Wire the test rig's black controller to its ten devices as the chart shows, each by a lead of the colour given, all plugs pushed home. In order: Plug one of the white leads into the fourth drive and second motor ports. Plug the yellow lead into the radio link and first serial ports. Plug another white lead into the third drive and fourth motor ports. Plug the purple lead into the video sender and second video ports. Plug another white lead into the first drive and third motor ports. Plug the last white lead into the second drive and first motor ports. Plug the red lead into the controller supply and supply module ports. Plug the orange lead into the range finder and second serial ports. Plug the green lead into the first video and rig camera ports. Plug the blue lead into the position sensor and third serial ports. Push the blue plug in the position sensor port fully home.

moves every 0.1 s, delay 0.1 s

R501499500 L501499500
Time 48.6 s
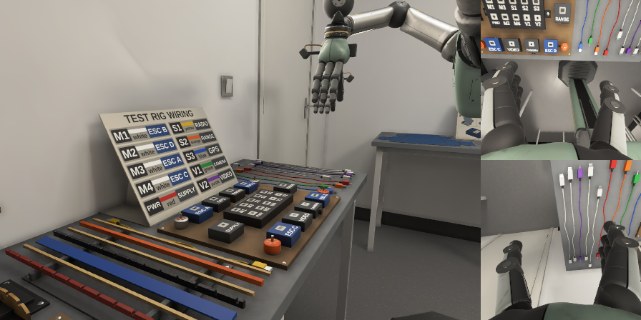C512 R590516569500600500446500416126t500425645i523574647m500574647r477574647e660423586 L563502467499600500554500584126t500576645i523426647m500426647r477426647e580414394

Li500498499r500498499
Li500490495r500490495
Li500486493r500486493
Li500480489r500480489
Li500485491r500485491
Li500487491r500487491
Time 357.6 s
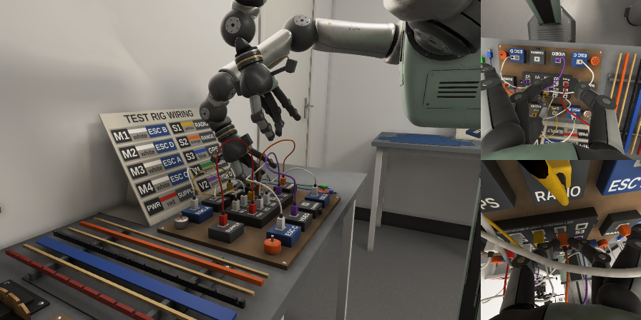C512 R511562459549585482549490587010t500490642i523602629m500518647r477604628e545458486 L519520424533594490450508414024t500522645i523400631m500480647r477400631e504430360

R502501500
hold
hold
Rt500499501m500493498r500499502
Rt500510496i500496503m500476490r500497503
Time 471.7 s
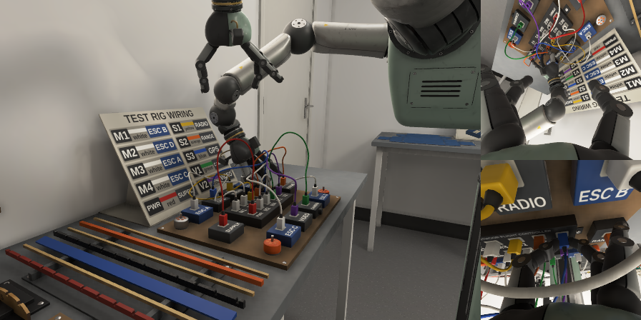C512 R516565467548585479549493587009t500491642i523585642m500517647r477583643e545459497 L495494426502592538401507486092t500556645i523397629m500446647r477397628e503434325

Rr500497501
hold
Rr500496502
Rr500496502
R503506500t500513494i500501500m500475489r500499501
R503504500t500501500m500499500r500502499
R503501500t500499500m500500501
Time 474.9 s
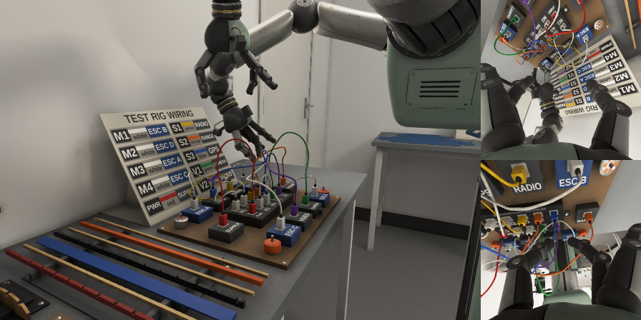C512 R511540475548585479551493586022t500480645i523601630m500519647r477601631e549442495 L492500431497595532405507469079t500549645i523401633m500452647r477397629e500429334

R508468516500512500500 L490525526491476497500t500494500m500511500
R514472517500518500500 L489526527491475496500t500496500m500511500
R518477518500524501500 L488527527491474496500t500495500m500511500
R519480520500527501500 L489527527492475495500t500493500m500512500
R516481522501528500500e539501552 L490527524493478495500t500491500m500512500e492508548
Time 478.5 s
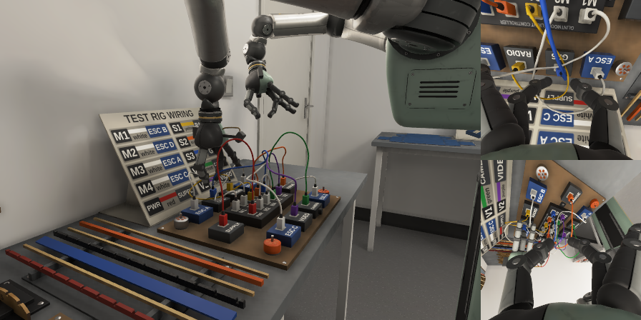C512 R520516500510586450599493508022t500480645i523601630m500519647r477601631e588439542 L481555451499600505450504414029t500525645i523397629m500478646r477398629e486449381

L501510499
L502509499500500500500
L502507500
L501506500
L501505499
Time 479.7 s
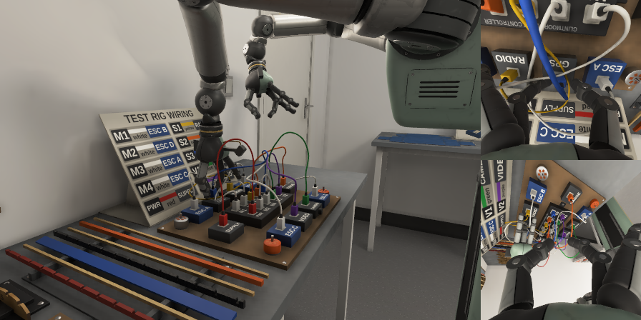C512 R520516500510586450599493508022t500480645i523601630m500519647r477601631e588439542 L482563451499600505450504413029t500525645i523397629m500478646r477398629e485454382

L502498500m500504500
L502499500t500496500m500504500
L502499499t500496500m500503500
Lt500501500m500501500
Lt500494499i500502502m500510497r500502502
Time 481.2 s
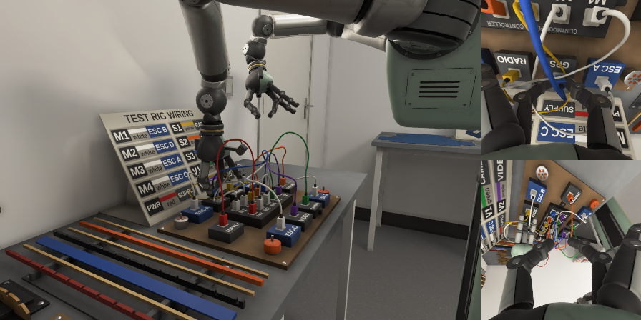C512 R520516500510586450599493508022t500480645i523601630m500519647r477601631e588439542 L482562451499600505450504413011t500513645i523398630m500485646r477401632e485453382

Lt500485493m500521490
Lm500523490r500498498
Lt500487494
L501500500
hold
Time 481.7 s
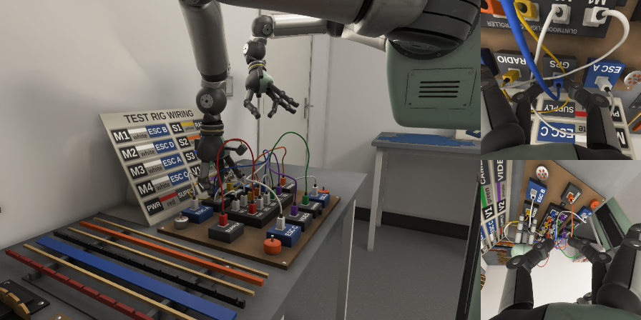C512 R520516500510586450599493508022t500480645i523601630m500519647r477601631e588439542 L482562451499600505450504413010t500511644i523397629m500483647r477397629e485453382

hold
L501500501t500496499i500501501m500510497r500501500
Lt500485493i500504503m500526488r500503503
L501502501t500476486i500507506m500540476r500505505
L500505501t500473484i500506505m500543472r500506505
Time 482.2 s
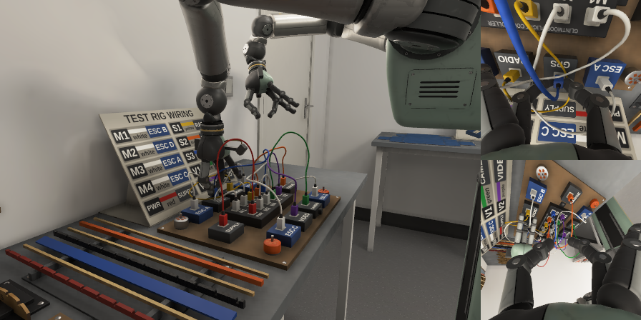C512 R520516500510586450599493508022t500480645i523601630m500519647r477601631e588439542 L482562451499600505450504413010t500511644i523400631m500483647r477401632e485453383

L500507500i500506505r500507505e500503504
L501508499i500506505r500506504e500503504
L501509499i500507505r500504503
L501510499i500506504r500506504
hold
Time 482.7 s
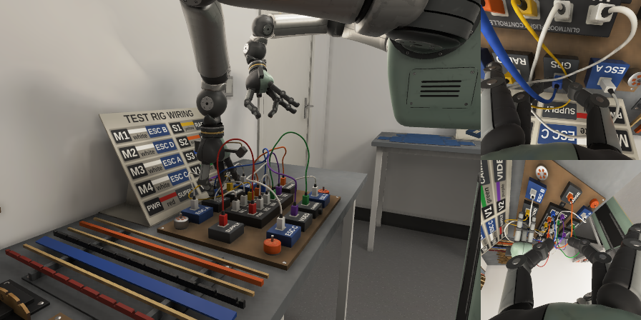C512 R520516500510586450599493508022t500480645i523601630m500519647r477601631e588439542 L482564452499600505450504413008t500509643i523409639m500483647r477409638e485454384

Li500504502r500503502
Li500504502r500502501
Li500504502r500502501
Li500505503
Li500505502r500503502
hold
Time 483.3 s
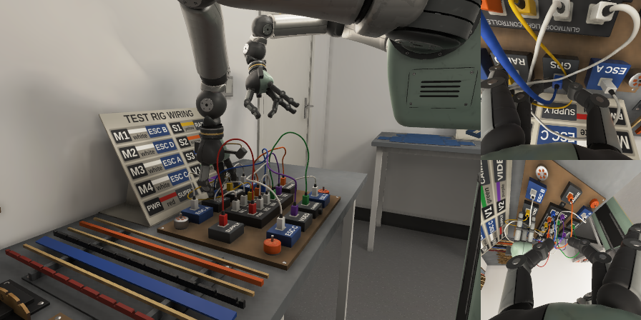C512 R520516500510586450599493508022t500480645i523601630m500519647r477601631e588439542 L482565452499600506450504413008t500509643i523417643m500483647r477414641e485454384

hold
Li500503501r500501500
hold
L501507499
L500507498r500503502
L500508498
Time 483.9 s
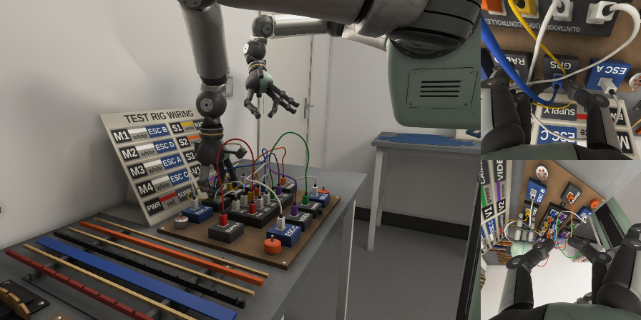C512 R520516500510586450599493508022t500480645i523601630m500519647r477601631e588439542 L482565452499600506450504413008t500509643i523422645m500483647r477415642e485454384

L500509498
Lr500501500
hold
hold
Lr500503501
hold
Lr500504502
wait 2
L501506499t500478488i500498499m500541475r500501500
L501504499t500490495i500490495m500527487r500491495
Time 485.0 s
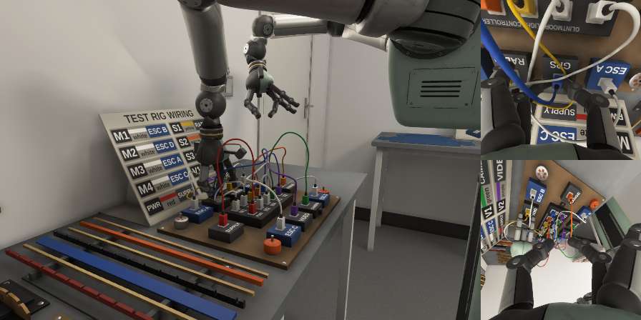C512 R520516500510586450599493508022t500480645i523601630m500519647r477601631e588439542 L482565451499600506450505414008t500509642i523422645m500483647r477421645e485454383

L501502499t500506501i500484491m500507497r500484490
L500501498t500513502i500481488m500497500r500483490
L500501498t500513502i500484489m500496500r500486490
Lt500511502i500490492m500495501r500490492
L501498499i500495496m500497500
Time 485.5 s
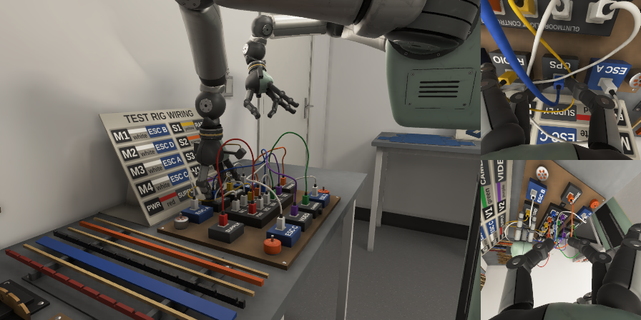C512 R520516500510586450599493508022t500480645i523601630m500519647r477601631e588439542 L482565452499600505450504413022t500520644i523400632m500480647r477401633e485454383

L501497499m500499500r500497498
L502493500t500502501r500496496
L502487500t500499500m500501500r500497498
L502480500t500498500
L502475500
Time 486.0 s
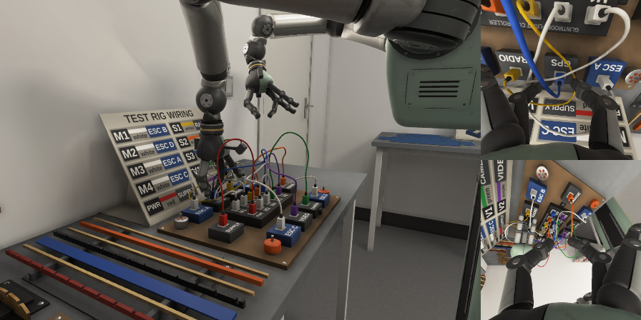C512 R520516500510586450599493508022t500480645i523601630m500519647r477601631e588439542 L482561452499600505450504413028t500524646i523397629m500479647r477397629e485453383

L501474500t500498499
L501478499e504485499
L500487499e503491501
hold
L501499500
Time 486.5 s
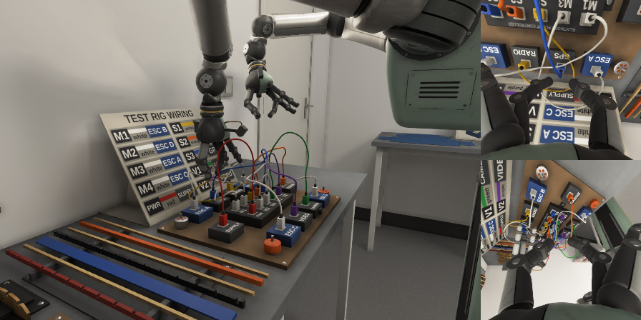C512 R520516500510586450599493508022t500480645i523601630m500519647r477601631e588439542 L482551452499600505450504413025t500522645i523397629m500480647r477398630e486446381

hold
hold
hold
L501488499
L500476499
L501465499
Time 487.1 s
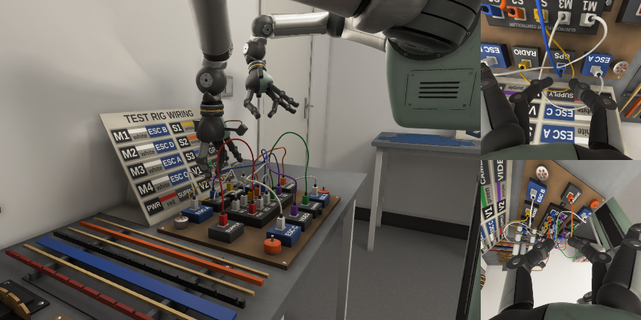C512 R520516500510586450599493508022t500480645i523601630m500519647r477601631e588439542 L482549452499600505450504413025t500522645i523397629m500480647r477398630e487445380

L501459499
L502456497e508477494
L503455496e510475494
L503456494e510477492
L504458492e510479492
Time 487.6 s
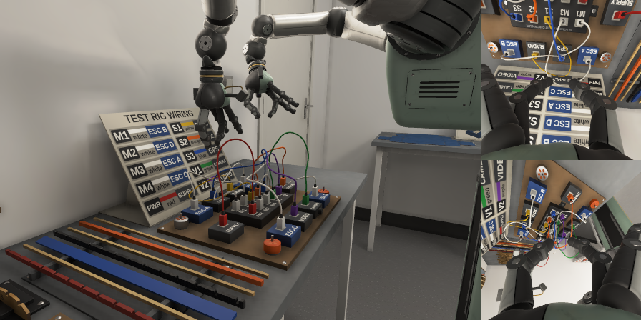C512 R520516500510586450599493508022t500480645i523601630m500519647r477601631e588439542 L483527451499600506450504413025t500522645i523397629m500480647r477398630e490433376

L504464492e511478493
L504472493e513478496
L503485496
hold
hold
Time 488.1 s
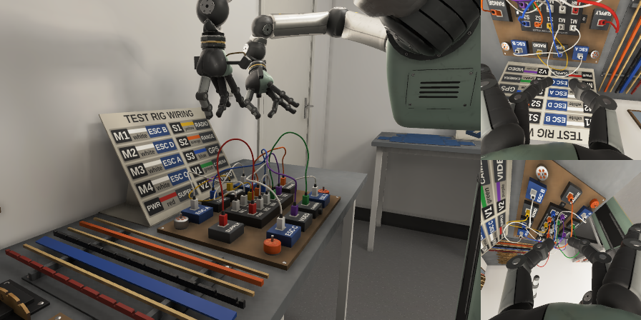C512 R520516500510586450599493508022t500480645i523601630m500519647r477601631e588439542 L485510448499600506450504413025t500522645i523397629m500480647r477398630e496422371

hold
hold
hold
hold
hold
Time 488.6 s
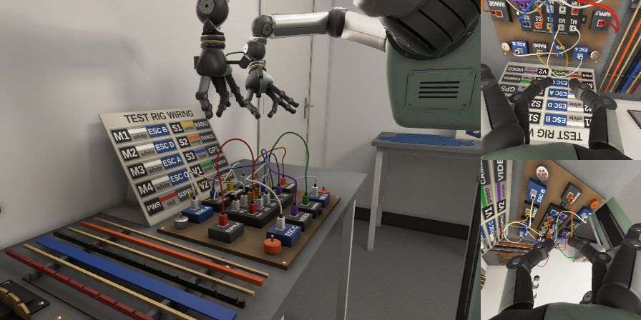C512 R520516500510586450599493508022t500480645i523601630m500519647r477601631e588439542 L484511448499600505450504413025t500522645i523397629m500480647r477398630e496422371

hold
hold
hold
hold
L501499499
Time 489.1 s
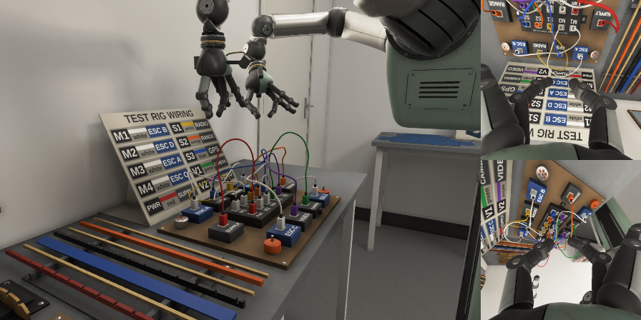C512 R520516500510586450599493508022t500480645i523601630m500519647r477601631e588439542 L484511448499600505450504413025t500522645i523397629m500480647r477398630e496422371

hold
hold
hold
hold
hold
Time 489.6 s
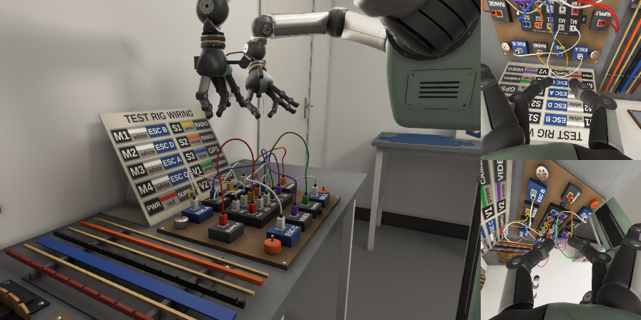C512 R520516500510586450599493508022t500480645i523601630m500519647r477601631e588439542 L484511448499600505450504413025t500522645i523397629m500480647r477398630e496422371

done
